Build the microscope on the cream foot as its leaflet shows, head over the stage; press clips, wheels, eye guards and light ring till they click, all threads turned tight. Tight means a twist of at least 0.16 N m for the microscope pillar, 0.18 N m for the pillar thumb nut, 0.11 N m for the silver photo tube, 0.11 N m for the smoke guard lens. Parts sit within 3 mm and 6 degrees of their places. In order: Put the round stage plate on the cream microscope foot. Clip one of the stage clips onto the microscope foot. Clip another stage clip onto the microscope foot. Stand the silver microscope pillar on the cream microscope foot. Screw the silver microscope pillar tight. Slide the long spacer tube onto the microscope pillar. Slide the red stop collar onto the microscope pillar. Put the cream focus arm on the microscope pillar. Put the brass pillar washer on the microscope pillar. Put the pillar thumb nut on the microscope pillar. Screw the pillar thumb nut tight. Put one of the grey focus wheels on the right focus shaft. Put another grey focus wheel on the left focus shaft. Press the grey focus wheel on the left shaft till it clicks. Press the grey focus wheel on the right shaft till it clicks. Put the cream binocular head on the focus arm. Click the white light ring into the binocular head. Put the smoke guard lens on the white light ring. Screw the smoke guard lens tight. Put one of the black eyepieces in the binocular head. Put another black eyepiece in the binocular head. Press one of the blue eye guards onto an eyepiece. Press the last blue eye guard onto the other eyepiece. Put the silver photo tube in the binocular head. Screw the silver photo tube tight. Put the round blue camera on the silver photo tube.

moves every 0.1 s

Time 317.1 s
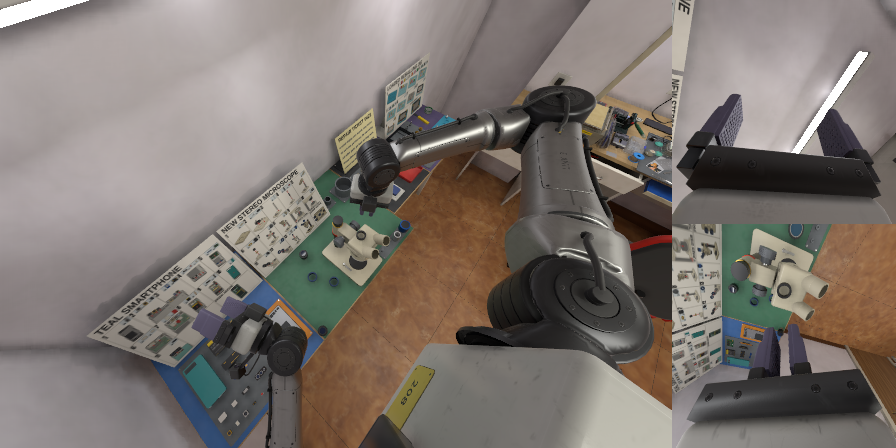C563 R520634330500600500598500481014e600574343 L433629264410484540500407463094e475662168

hold
R497507503500502500500
R494516509501506500500
R491529519503512499500 L500500500
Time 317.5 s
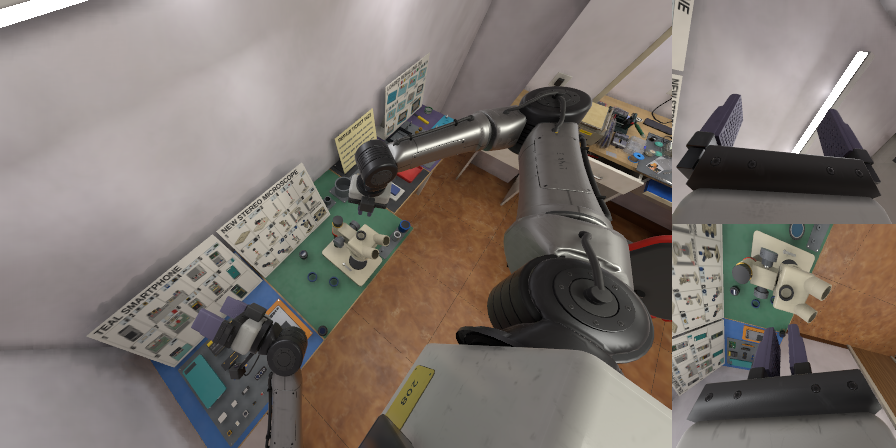C563 R519637331500600500598500478014e598575344 L433628264410484540500407463094e475662168

R492539529505518497540
R497545537507524496540
R504546542508529497540
R513548540507533499540
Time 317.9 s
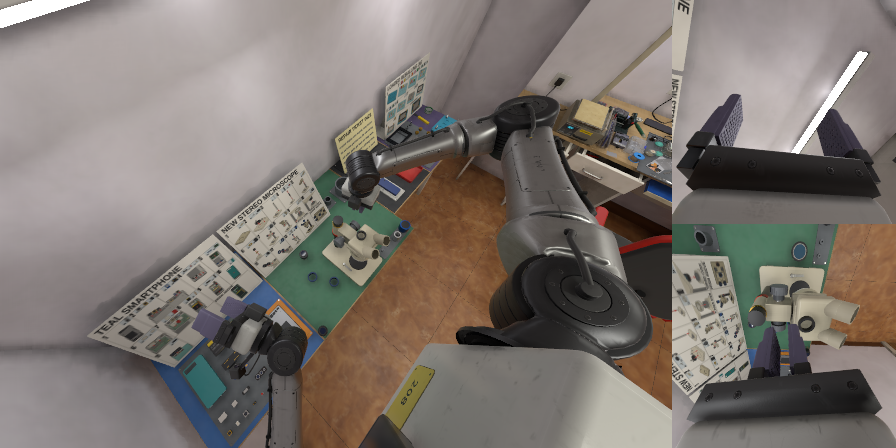C563 R517654345506600508585499448014e592581346 L433629264410484540500407463094e475662168

R519551534505536502540
R522555524501536504540
R523559516498535506538e502516496
R523561509497531506500e499518496
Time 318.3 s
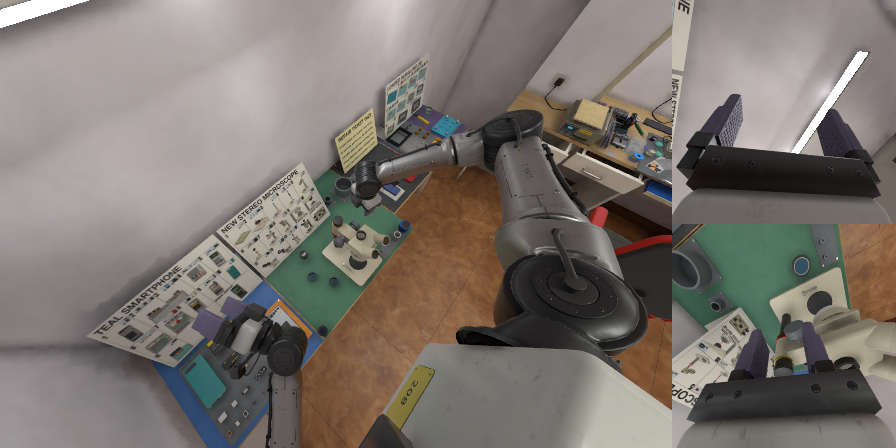C563 R524674356506600507555503417043e592588344 L433629264410484540500407463094e475662168

R522563504497526505500e496522496
R520564498497521504500e493526495
R519565495498517503500e489530494
R518565492499513502500
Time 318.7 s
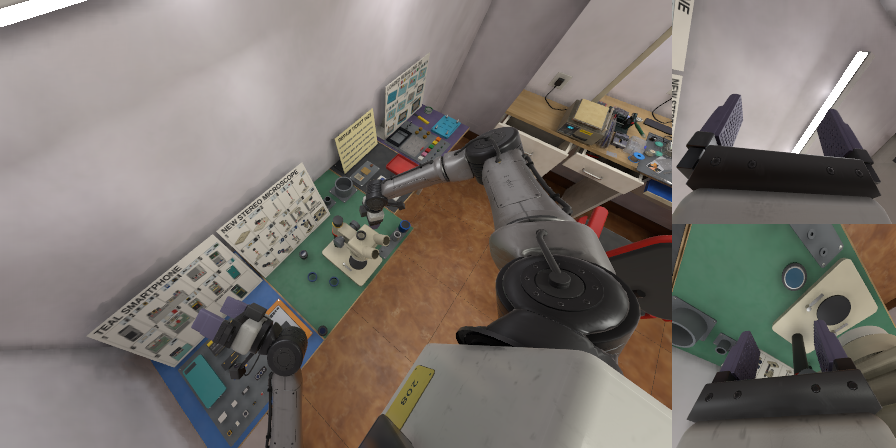C563 R534703357501600501520501402068e589598342 L433628264410484540500407463094e475662168

R516564491500510502500
R514560490500507501500
R511552491500505500500
R507536494500503500500
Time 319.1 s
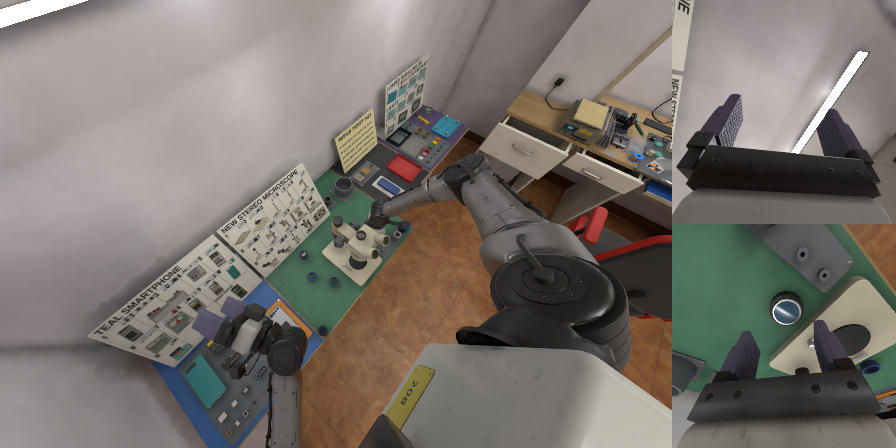C563 R540728353500600500509500400068e582614337 L433629264410484540500407463094e475662168

R503521498
R502508501
R500503500
R500500500
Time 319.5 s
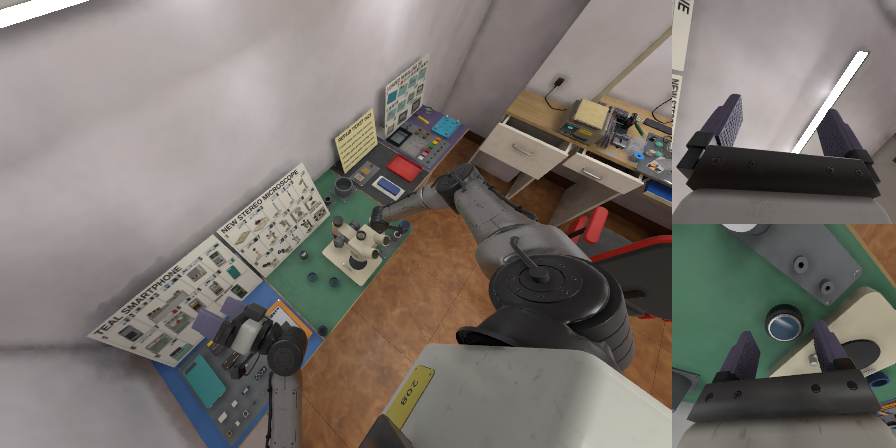C563 R541734352500600500507500400068e580618335 L433629264410484540500407463094e475662168

hold
hold
R500497500500496500500
R499495500500490500500
R499495500500484500500e498494504
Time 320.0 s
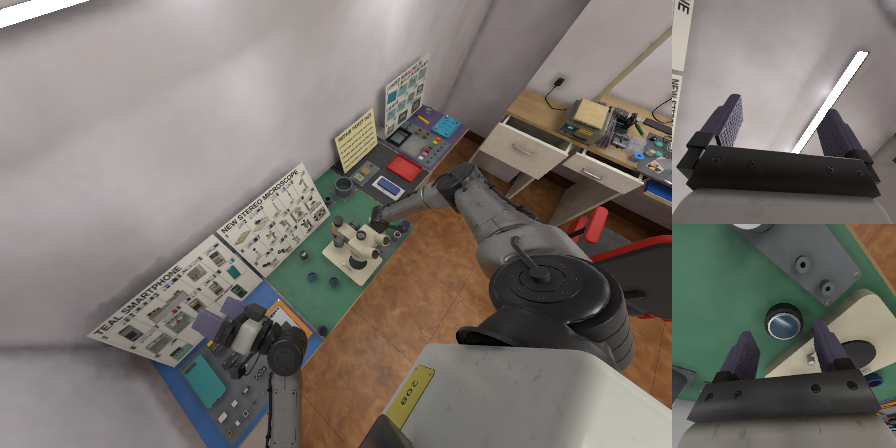C563 R541733352500600500514500401068e580617336 L433629264410484540500407463094e475662168

R500498499500482500500e496496504
R499503499500486500500
R500506499500493500500
hold
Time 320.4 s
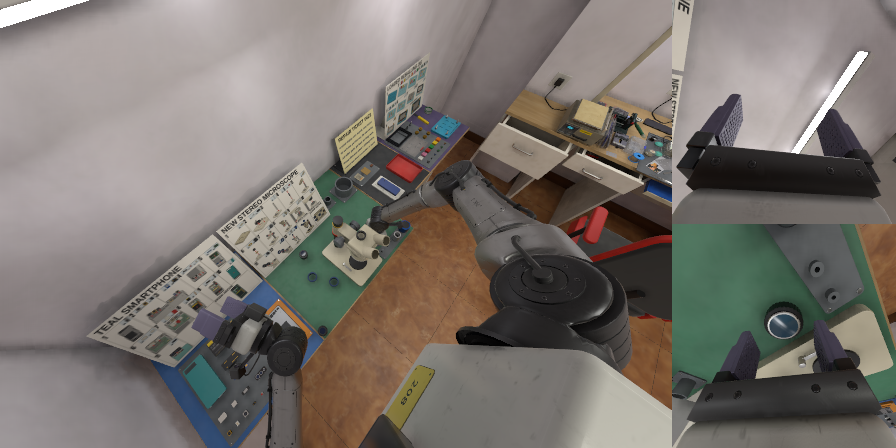C563 R540733352500600500532500405068e578616336 L433629264410484540500407463094e475662168

R501501500500499500500
hold
hold
hold
hold
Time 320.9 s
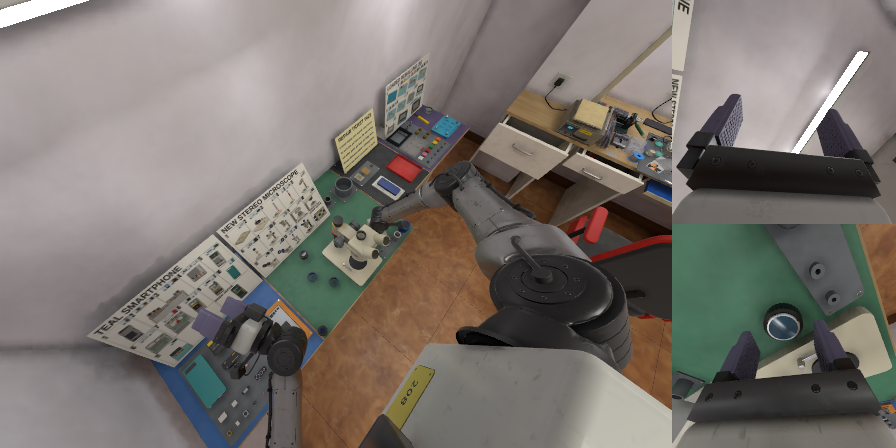C563 R541734352500600500533500406068e578617336 L433629264410484540500407463094e475662168

R500505500
R499510500
R499517499
R499520500500501500500
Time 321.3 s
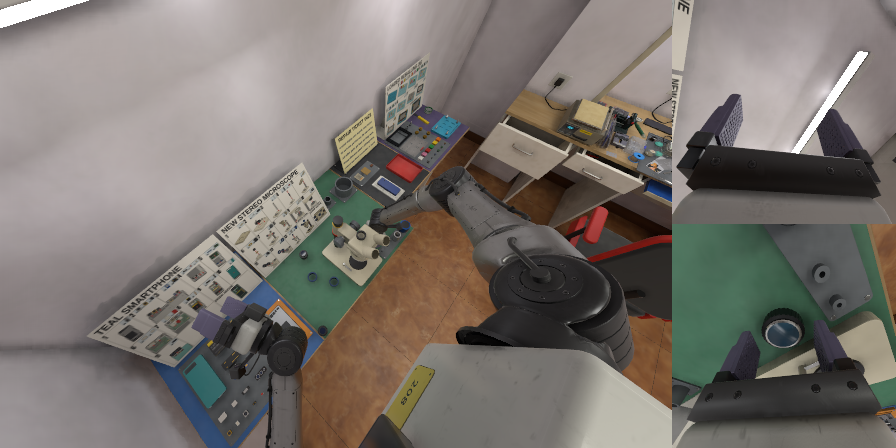C563 R540739352500600500533500406068e576620335 L433629264410484540500407463094e475662168

R500517500
R500511501
R500505501
hold
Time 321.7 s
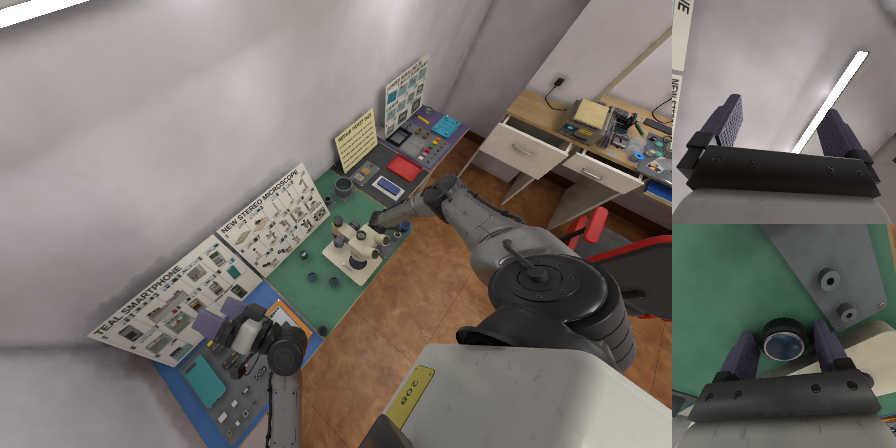C563 R540743352500600500532500405068e573624332 L433629264410484540500407463094e475662168

hold
R500500500500500500469
hold
hold
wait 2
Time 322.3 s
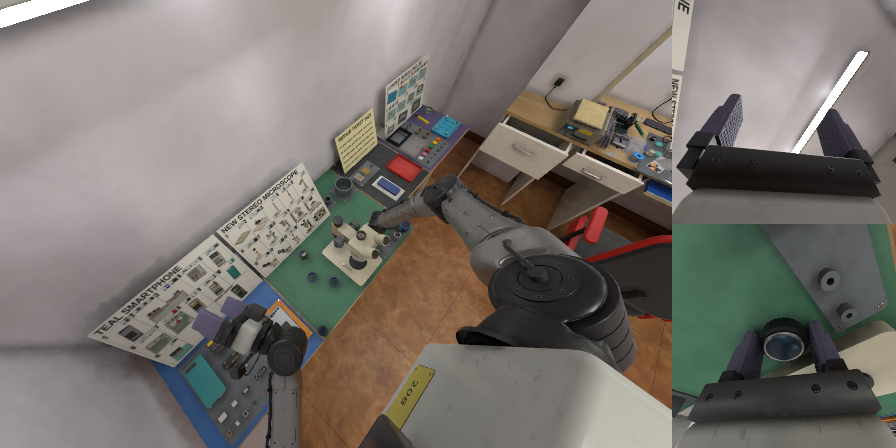C563 R540743352500600500532500405054e573624332 L433629264410484540500407463094e475662168

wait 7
R500501499
hold
hold
R499495500
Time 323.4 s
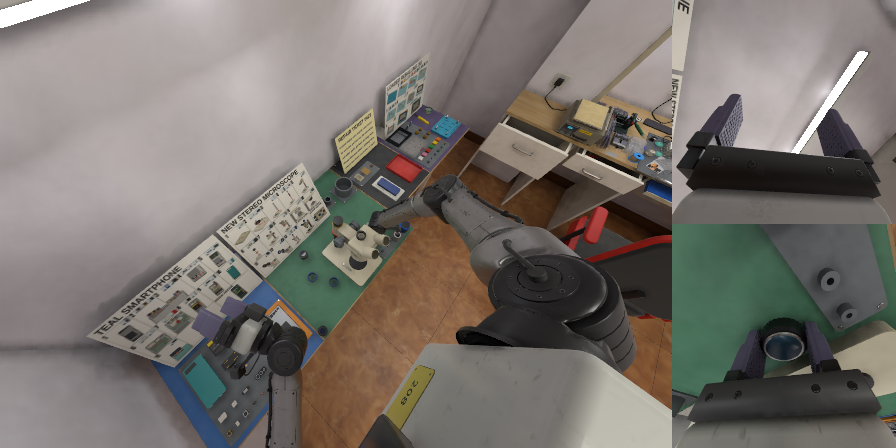C563 R540743352500600500532500405050e573624332 L433629264410484540500407463094e475662168

R498486502
R496470509
R493455515499500500500
R489443519497500500500
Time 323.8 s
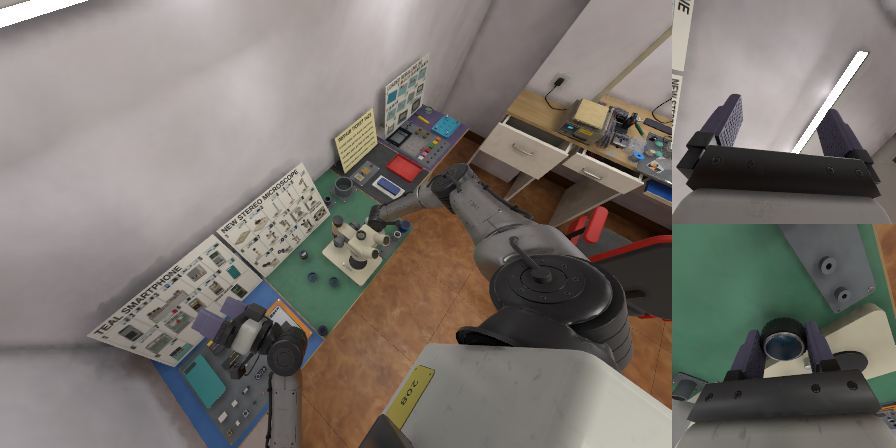C563 R539732355500600500532500405050e578616337 L433629264410484540500407463094e475662168

R486438519496501500500e515460518
R483436517495501499500
R480436514495501499500
R477438508494501500500
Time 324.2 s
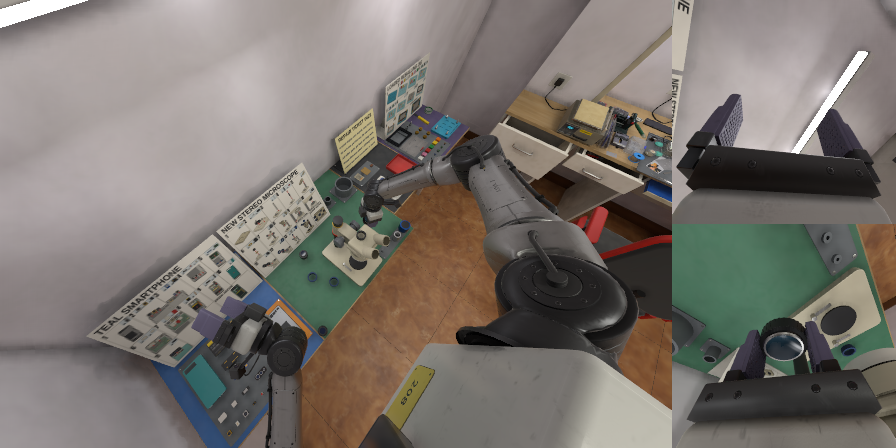C563 R532706362501600494531494405050e584600343 L433628264410484540500407463094e475662168

R474440503494500500500
R469444495495499500500
R463449486e493482507
R459460476501499500500e486487507
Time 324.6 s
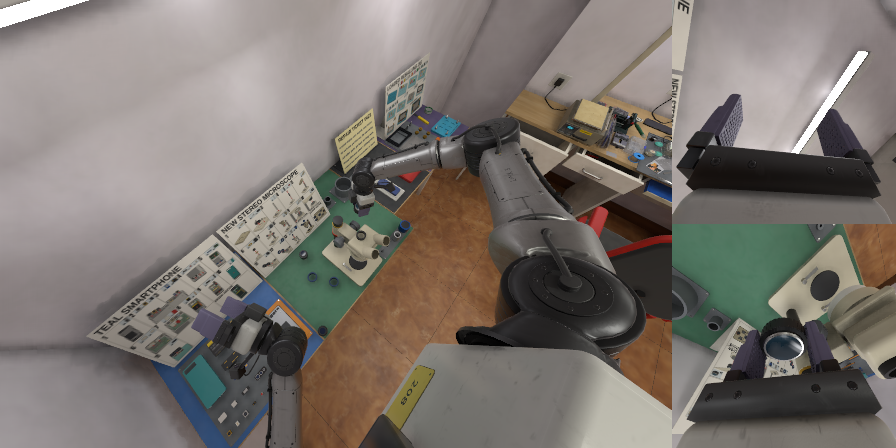C563 R520683360501599489532489406050e585591346 L433628264410484540500407463094e475662168

R456471470504498500500e481495506
R459485469507499500500e477501505
R465495472508500501500
R477502482506501501500
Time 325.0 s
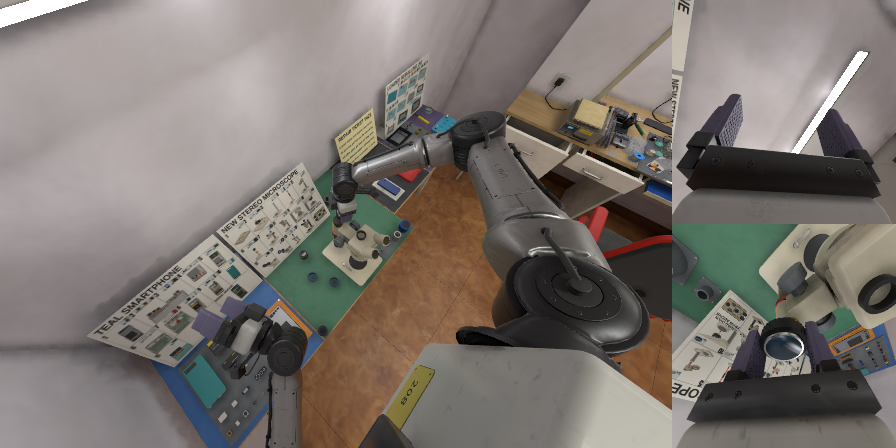C563 R503675348500600497533498406050e576591348 L433628264410484540500407463094e475662168

R489505491
R497504498501500500500
R499502500
hold
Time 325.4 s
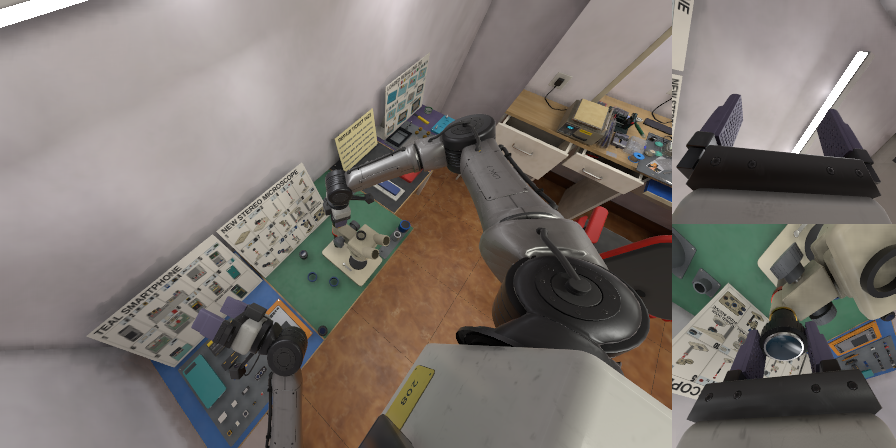C563 R501676346500600500532500405050e573592348 L433628264410484540500407463094e475662168

hold
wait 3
R500503500
R500506500
R500507500
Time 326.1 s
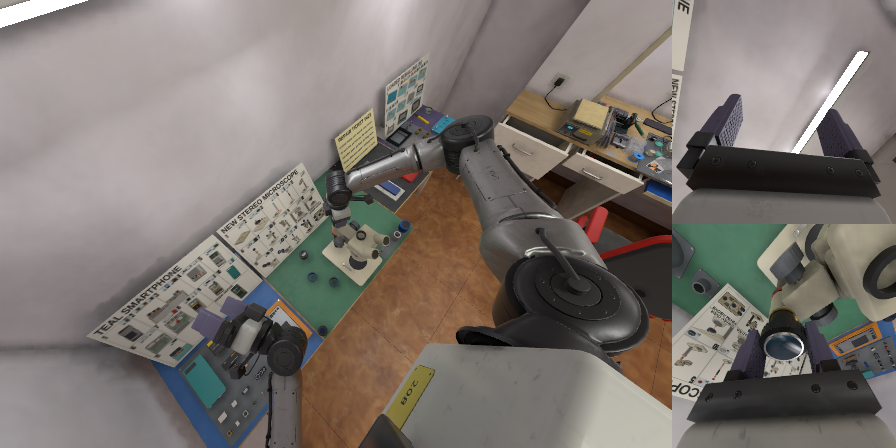C563 R500678346500600500532500405050e573593347 L433628264410484540500407463094e475662168

R500506500
hold
hold
hold
R500500500500500500513
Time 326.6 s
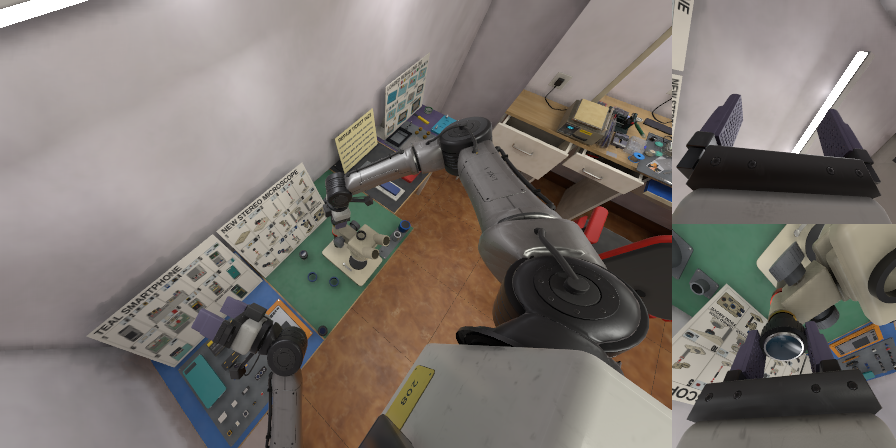C563 R500679346500600500532500405050e572594347 L433628264410484540500407463094e475662168

hold
hold
hold
hold
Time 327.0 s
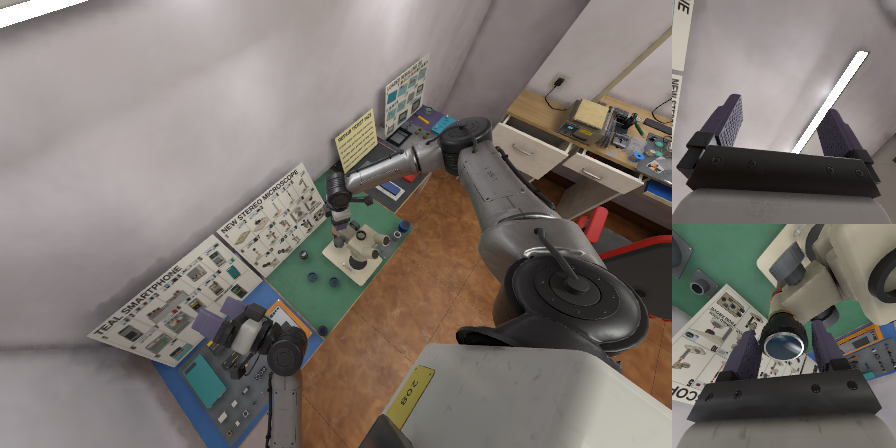C563 R500679346500600500532500405063e572594347 L433628264410484540500407463094e475662168

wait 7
R500496500
R500490501
R498480502
R493472505500499501500
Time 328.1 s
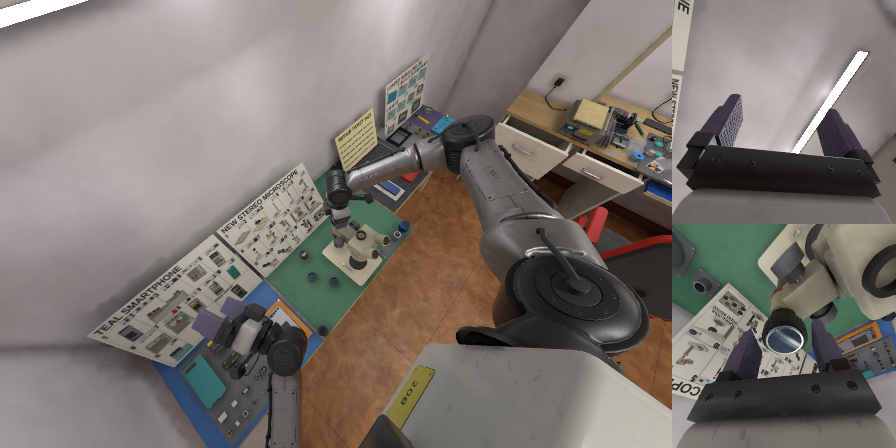C563 R500675346500600500532500405063e573592348 L433628264410484540500407463094e475662168

R483466511502497504500
R475464518506494509505
R469462523511488517500e505483503
R468460526516482524500e513484501
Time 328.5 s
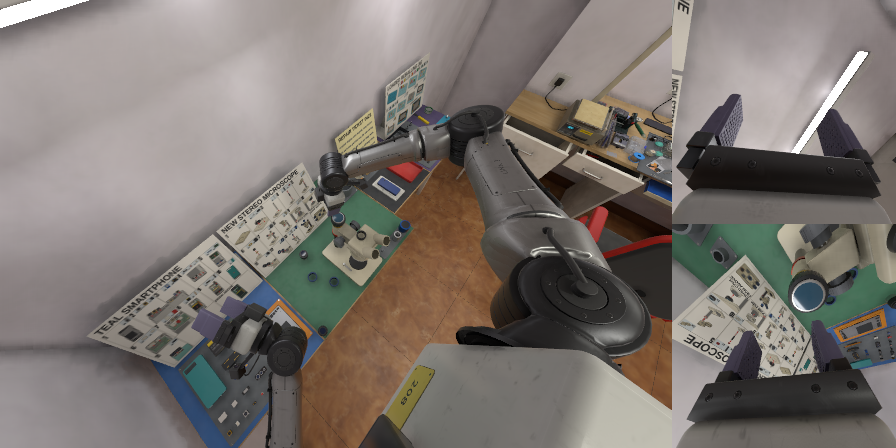C563 R491660353486599508540513409065e574586349 L433628264410484540500407463094e475662168

R473459526520478526500
R478460522523476526500
R483462518525475525500
R487464515527475523500
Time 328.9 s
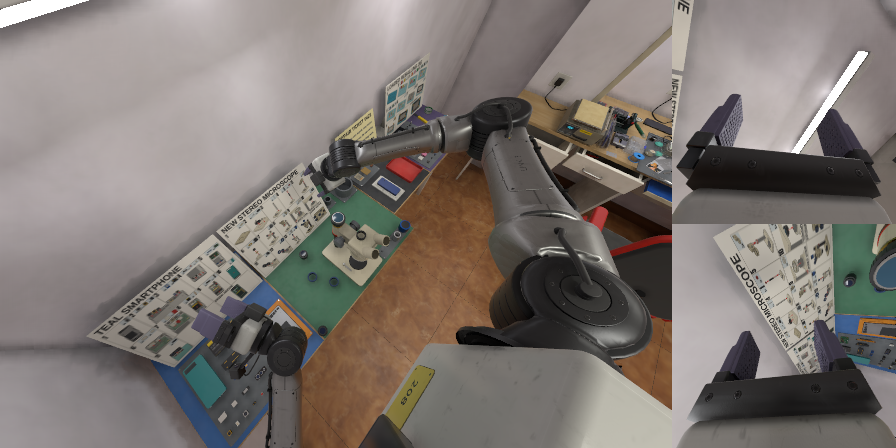C563 R481644362447581525554555436068e584582348 L433628264410484540500407463094e475662168

R491468512529475520500
R494472509530474518500
R497476506532474517500
R500480504532475515500
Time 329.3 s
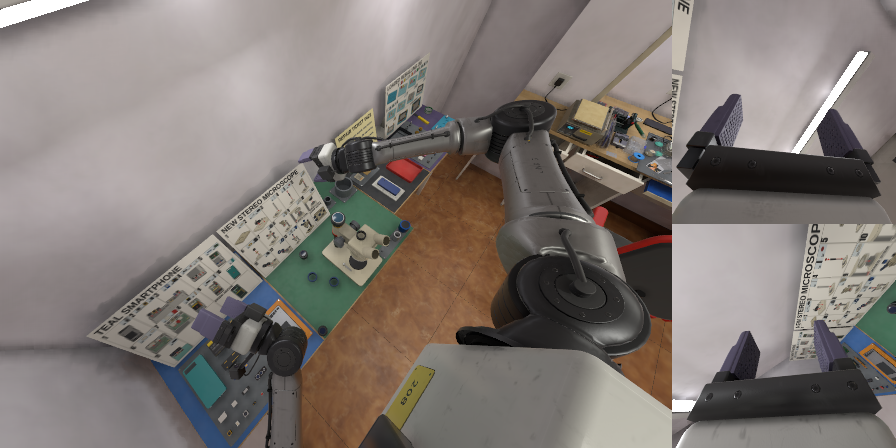C563 R478631366419551528550586487068e593583345 L433628264410484540500407463094e475662168

R501486501529478512500
R502490500526481510500
R503494499523483509500
R505498498522483508500
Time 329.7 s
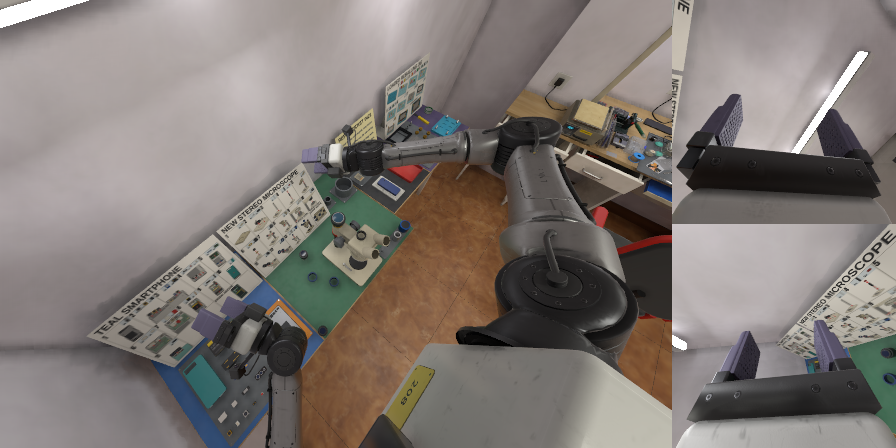C563 R479627366406528517533588534068e599590341 L433628264410484540500407463094e475662168

R505500498522484507500
R506503497525482508500
R508507495529479510500e501532487
R512515493531476511500e497531488
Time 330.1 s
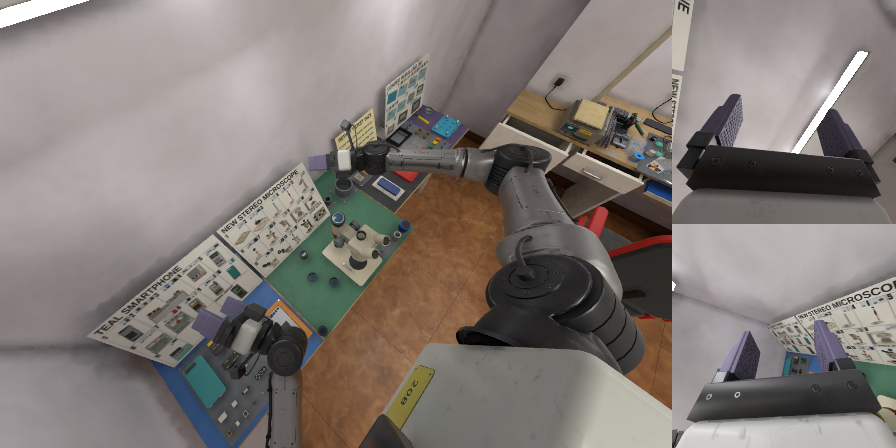C563 R482628365401514499509572569068e601602336 L433629264410484540500407463094e475662168

R515522492532473511500
R518532490531472511500
R521542488529471511500
R523550487525471511500
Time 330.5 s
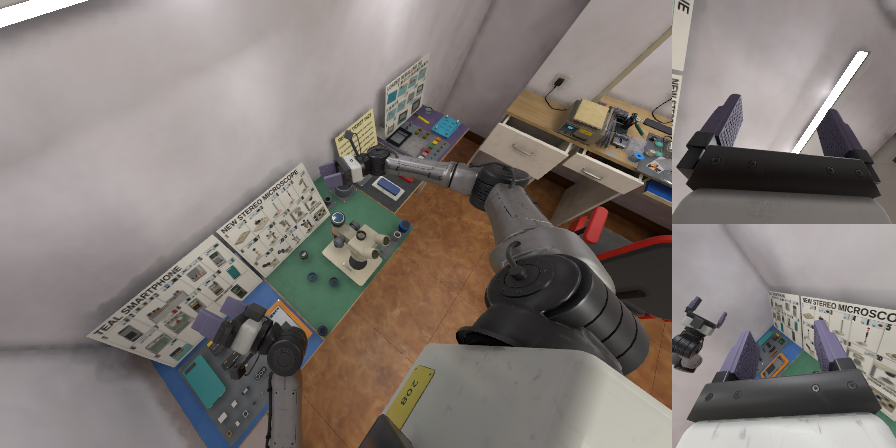C563 R488638362405507469474539588068e596614332 L433628264410484540500407463094e475662168

R525556487521472511500
R525560487516474510500
R525562488511478508500
R522557488507482506500e455518498
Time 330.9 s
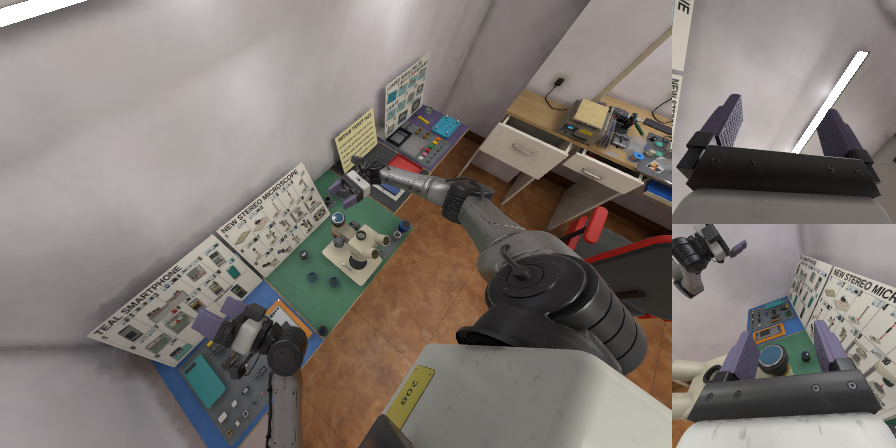C563 R500665356424506435436506576068e582625329 L433628264410484540500407463094e475662168

R516549488504486504500e456513498
R508535490502490503500
R501520492
R498508494501498500500
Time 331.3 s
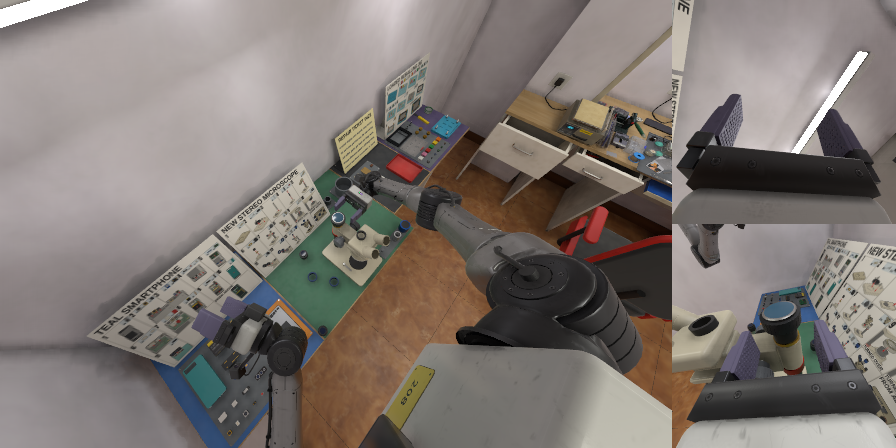C563 R505681352434504425425500566068e567630328 L433628264410484540500407463094e475662168

hold
hold
hold
hold
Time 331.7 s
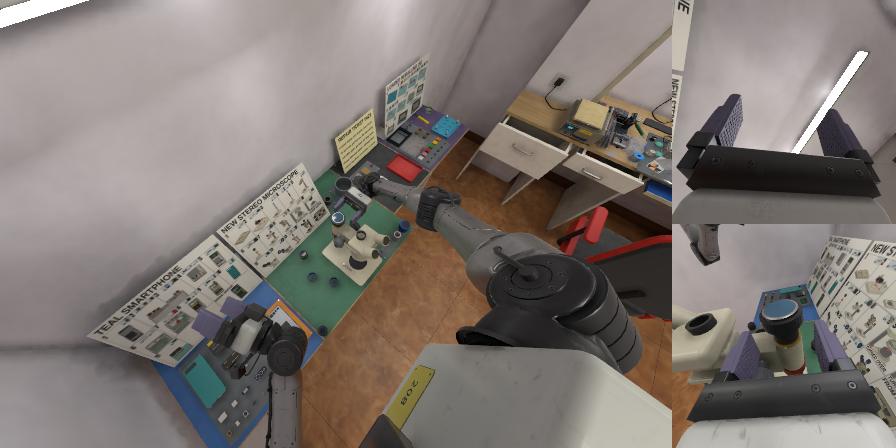C563 R505681351434505425425500566068e567630328 L433628264410484540500407463094e475662168

hold
R497500497
R493501493
R488501487
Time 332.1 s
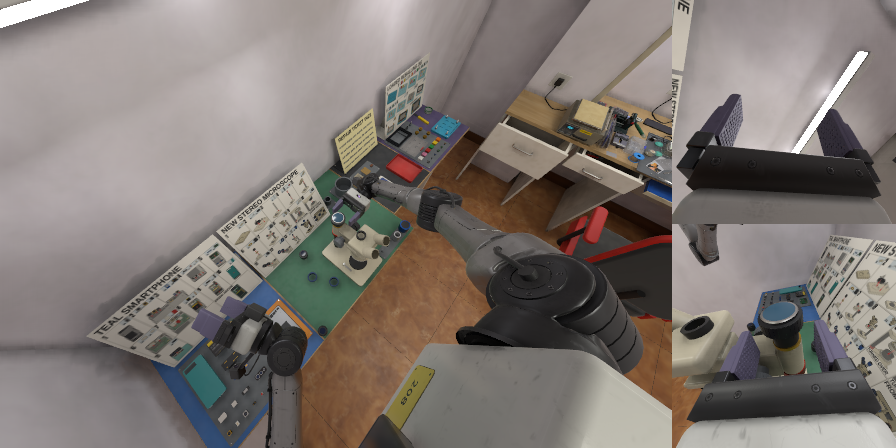C563 R503681349434505425425500566068e568631327 L433628264410484540500407463094e475662168

R486501484
R488501486500499500500
R492501491
hold
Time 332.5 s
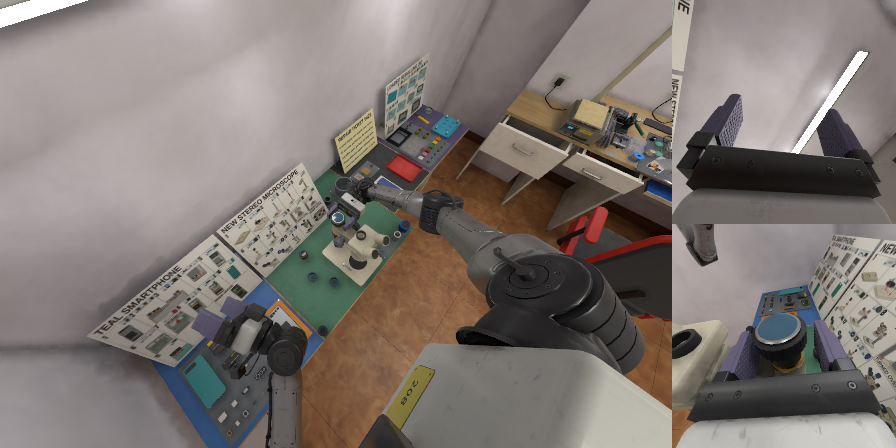C563 R498682344435505424424500565068e569632326 L433628264410484540500407463094e475662168

hold
hold
R500499500500500500469
hold
R500500500
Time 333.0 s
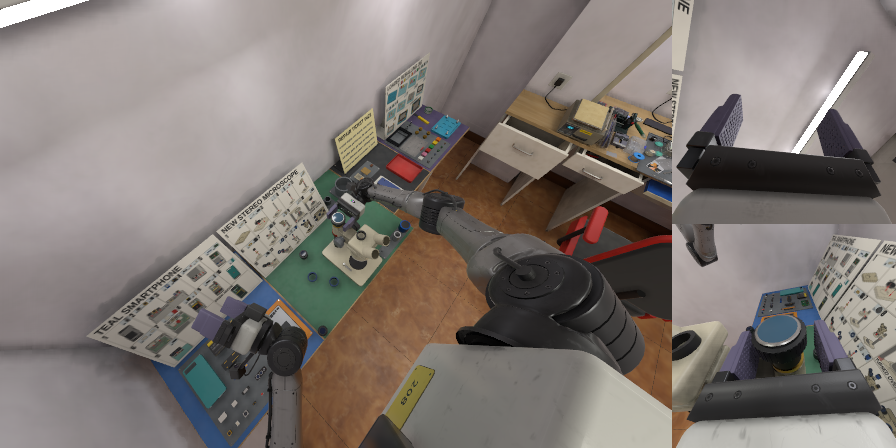C563 R498682344435505424424500565068e570632326 L433628264410484540500407463094e475662168

hold
hold
hold
hold
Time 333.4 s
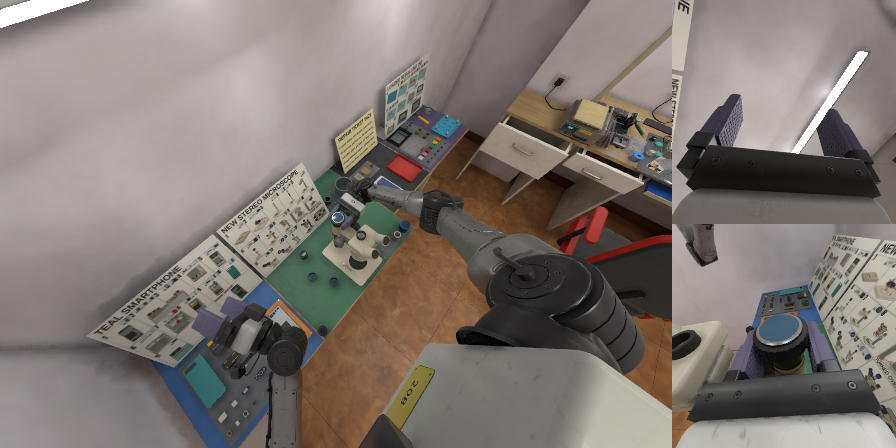C563 R498682344435505424424500565051e570632326 L433628264410484540500407463094e475662168

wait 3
R502497501
R507495504500501500500
R521495512500502500500
R534497520499505500500
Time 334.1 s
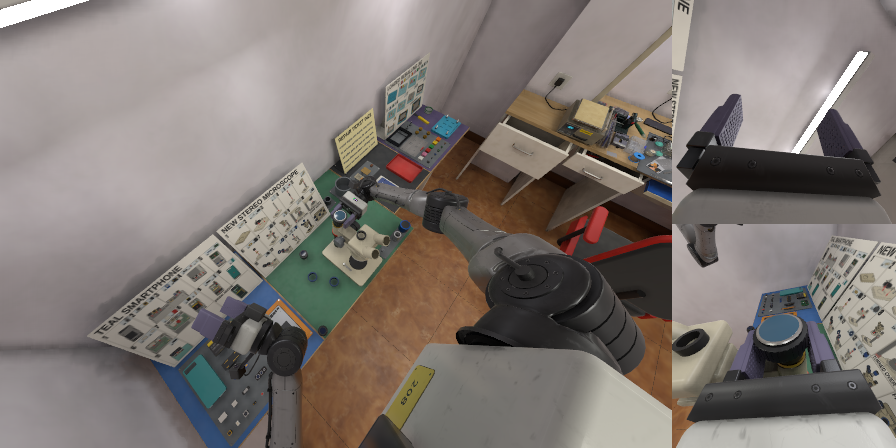C563 R502680346434505425425500566051e573631327 L433628264410484540500407463094e475662168

R547502526499510499500
R553508529499515499500
R557513529499521498500
R555517527498528498500
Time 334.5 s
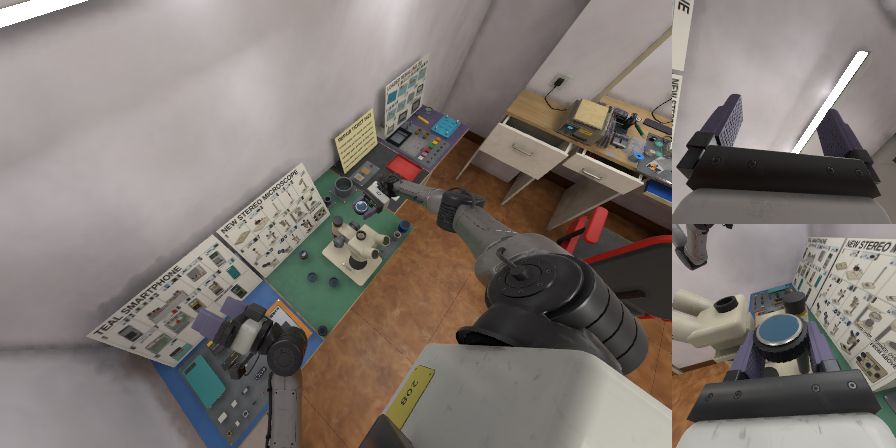C563 R523683358420506440440502580051e583629326 L433628264410484540500407463094e475662168

R555521524498534497500
R553526520498538496500
R549532513500539497500
R545537505501538499500
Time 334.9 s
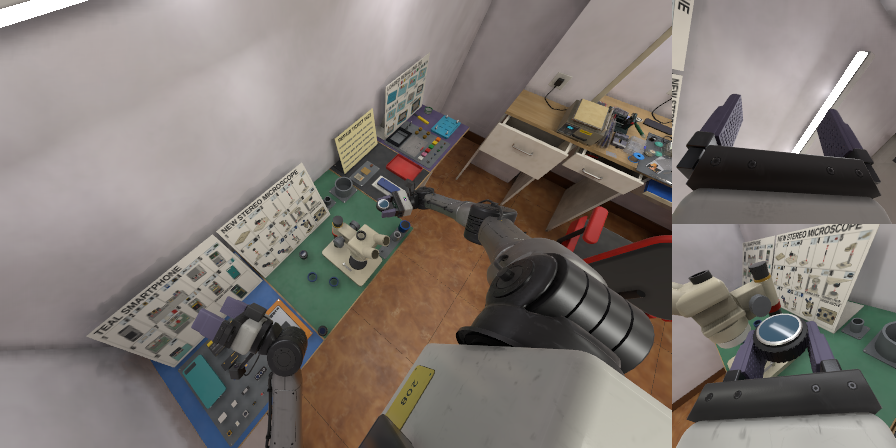C563 R542691366403509479480506598051e600631315 L433628264410484540500407463094e475662168

R535542491503533501500
R523545479504528502500e505526459
R504543467504522502500e498527459
R487538460502516502500e495525459
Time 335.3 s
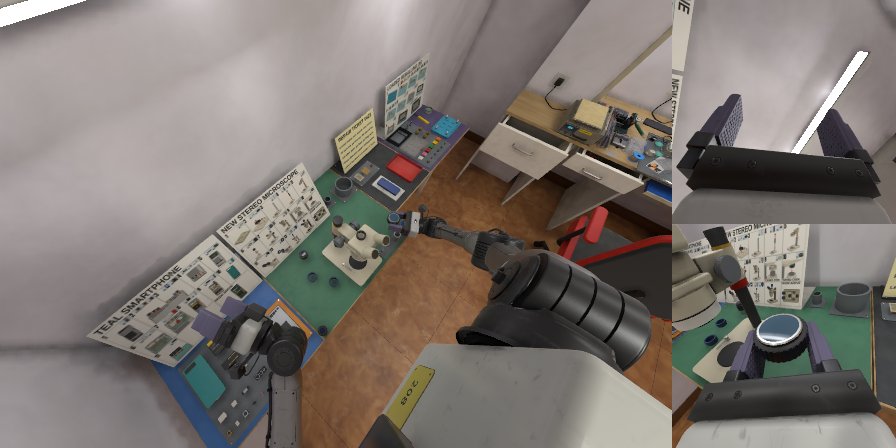C563 R555710359404506527527501596051e604641299 L433628264410484540500407463094e475662168

R471529456501509501500e495521463
R461521456500504501500e495517467
R453513458500501500500e495513471
R449507460e494512473
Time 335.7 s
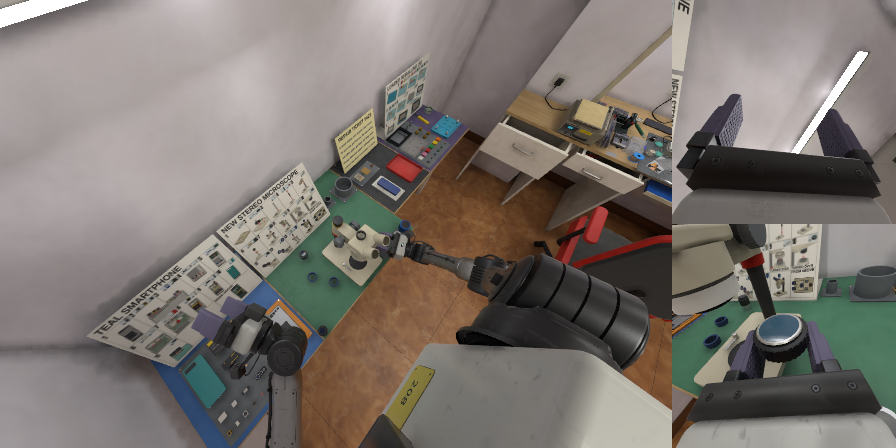C563 R543719343406505535535500594051e602649285 L433628264410484540500407463094e475662168

R450501464e494510476
R455497470500500500500e494508480
R467495480e496506486
R480496489e497504490
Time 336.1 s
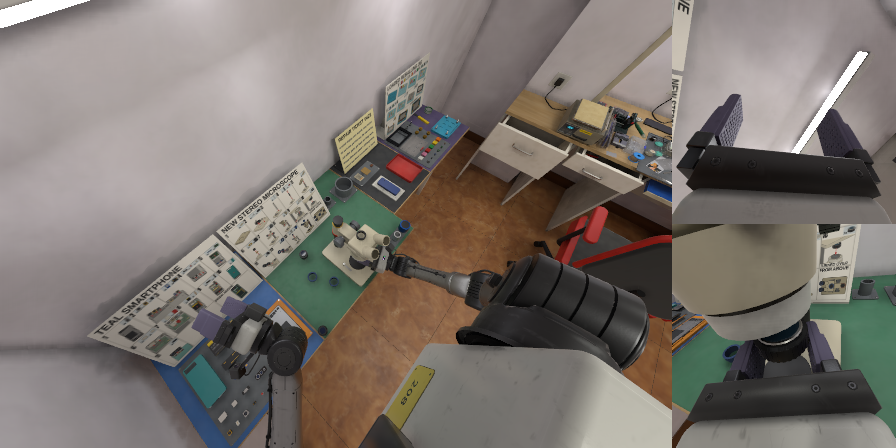C563 R522719329407505535535500594051e600652276 L433629264410484540500407463094e475662168

R493498495e499502494
R499499498
hold
hold
hold
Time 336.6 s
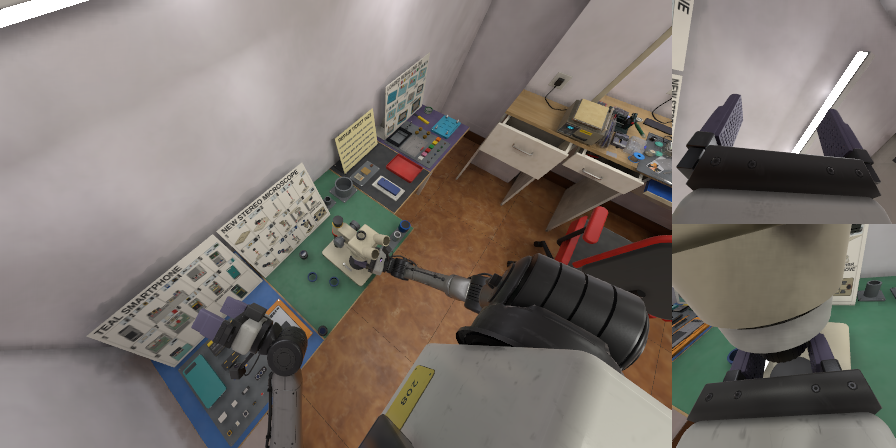C563 R520719327406505535535500594051e599652275 L433628264410484540500407463094e475662168

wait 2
R500498501
R500497501
R501495501
R501494500
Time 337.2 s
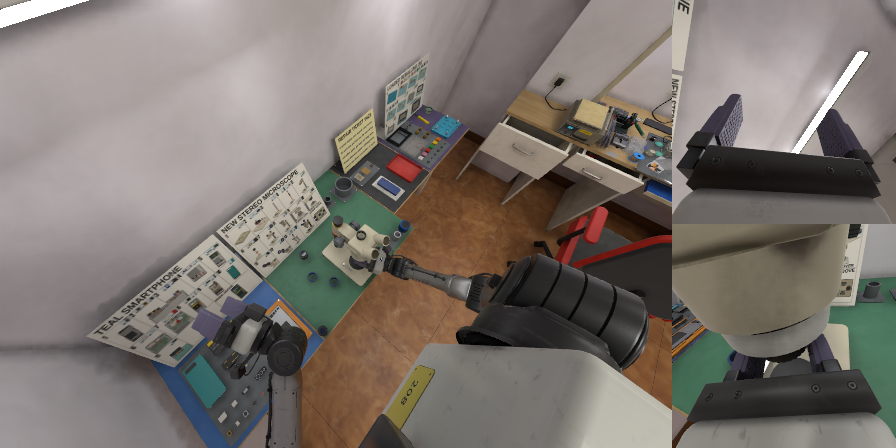C563 R520718328406505535535500594051e600652275 L433628264410484540500407463094e475662168

R501495500
R500497501
hold
hold
